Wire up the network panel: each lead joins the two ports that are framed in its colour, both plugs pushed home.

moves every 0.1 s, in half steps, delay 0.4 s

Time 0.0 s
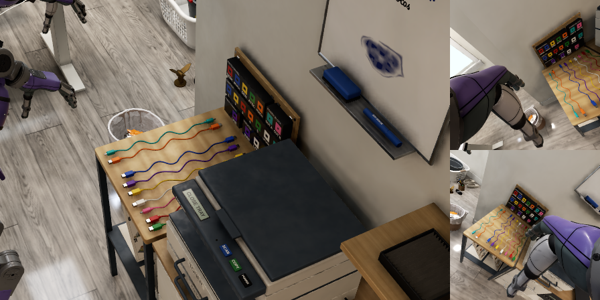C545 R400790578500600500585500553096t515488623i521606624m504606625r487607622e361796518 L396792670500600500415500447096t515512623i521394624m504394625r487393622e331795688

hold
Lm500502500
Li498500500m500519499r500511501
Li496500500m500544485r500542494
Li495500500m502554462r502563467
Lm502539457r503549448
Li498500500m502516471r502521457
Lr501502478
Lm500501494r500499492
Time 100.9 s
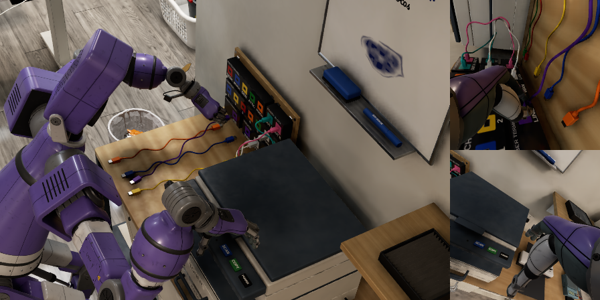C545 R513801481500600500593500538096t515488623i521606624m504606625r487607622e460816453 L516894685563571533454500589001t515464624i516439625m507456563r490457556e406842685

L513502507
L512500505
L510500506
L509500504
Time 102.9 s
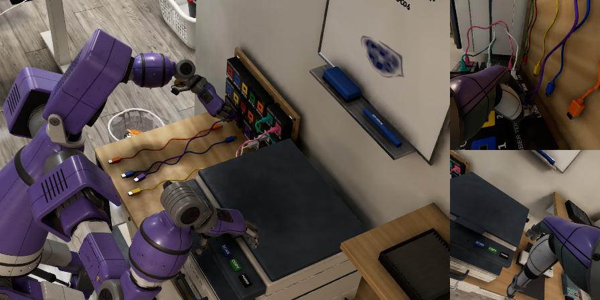C545 R513801480500600500593500538096t515488623i521606624m504606625r487607622e459816452 L521894688566571523468500595001t519462624i516438626m507455562r490457556e415846681

L505502502502482499500e488490511
L501502497502468499500t499478491i503524490
L500502496499474498500t500492498i501508498
Lt502500500i501499500
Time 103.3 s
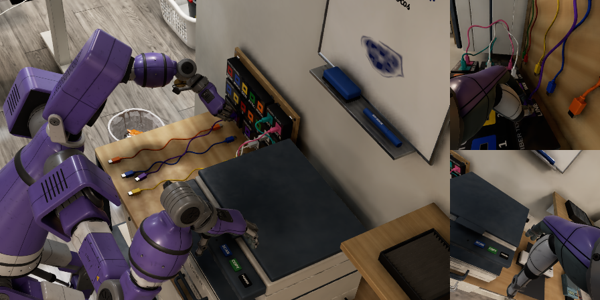C545 R513801480500600500593500538096t515488623i521606624m504606625r487607622e460816453 L522894688567571523468500595001t519462624i516438626m507455562r490457556e416846680

Lt503500499i501498500
Lt502500499i500498500
Lt501501500i500498500
Lt500506500i500495500m500501502r500501502
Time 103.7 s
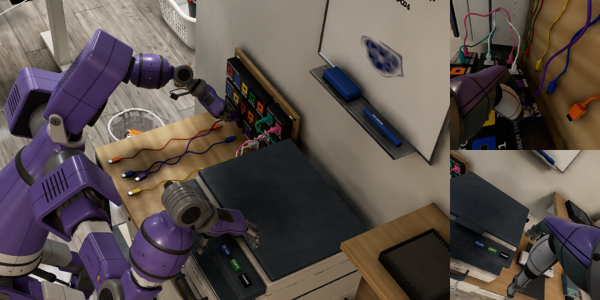C545 R513801481500600500593500538096t515488623i521606624m504606625r487607622e459816452 L522894688563571533454500589003t517465625i516438626m507455562r490457556e412843683

Lt498507500i499497500m500501506r500501505
Lt497506500i499499499r500501505
Lm499500506r500501506
Lt498501500i499501500m499500506r500501505
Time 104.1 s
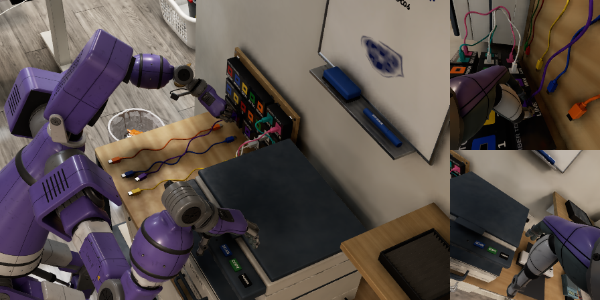C545 R513801481500600500593500538096t515488623i521606624m504606625r487607622e459816452 L522894688563571533454500589008t519467624i517434626m507455563r490457556e412843683

Lm500500502r500501504
Lm500500502
Lm500500502
hold
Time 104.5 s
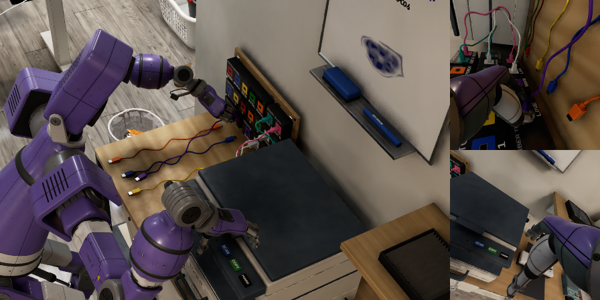C545 R513801481500600500593500538096t515488623i521606624m504606625r487607622e459816452 L522894688563571533454500589013t516473624i515433625m506456571r490459564e412843683

L497496499t500501501i500499500m500500502
L485480490497500504500
L471460479494498510500t500501500
L461448464489496522500
L455448454482494534500
L442470442474494545500e497452511
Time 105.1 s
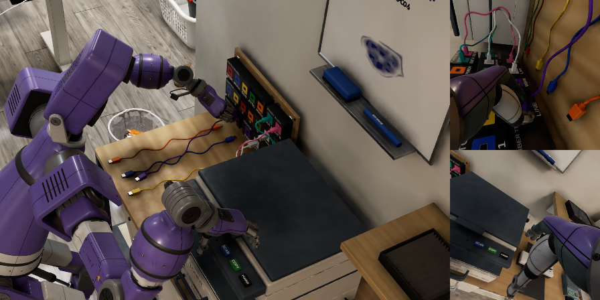C545 R513801481500600500593500538096t515488623i521606624m504606625r487607622e459816452 L521894687562571533454500589014t515474625i515433626m506456574r490460566e411842684

L427492435469492553500
L420512436467490554500
L420522439467490554500
L422528442466492555500
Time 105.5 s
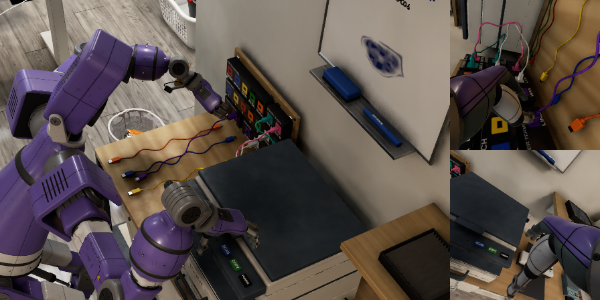C545 R513801481500600500593500538096t515488623i521606624m504606625r487607622e459816452 L514885681551581528451500587015t515474624i515432626m506456574r490460566e407835687

L424530443463492554500
L427530444462492552500
L424532443462490552500e501514497
L418534440462490552500e495516498
